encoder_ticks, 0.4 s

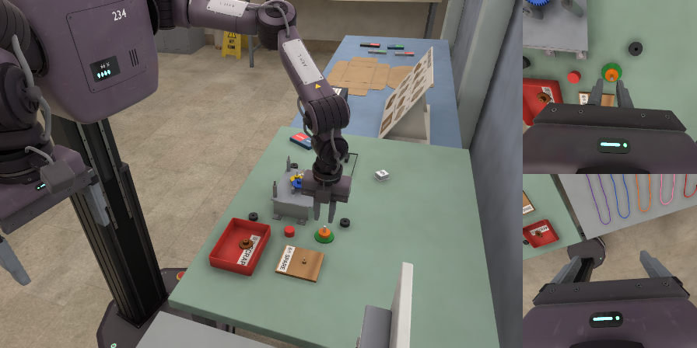R joints -16 127 18 115 -72 31 131, 417 -360 359, 0 0 -100, 0 -100 0, 110. L joints 83 19 -115 60 -63 7 57, 573 159 72, -1 0 -100, 98 21 -1, 24. Torso joints 865. Base. Camera 845 -512 711, -46 68 -58, 85 53 -5
1864,3495,2256,3353,1230,2402,3541,110,2993,2265,744,2733,1327,2131,2692,24,865,0,0,2048

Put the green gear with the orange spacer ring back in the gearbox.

1863,3496,2256,3352,1231,2403,3540,110,2981,2255,741,2713,1338,2129,2686,24,865,0,0,2048
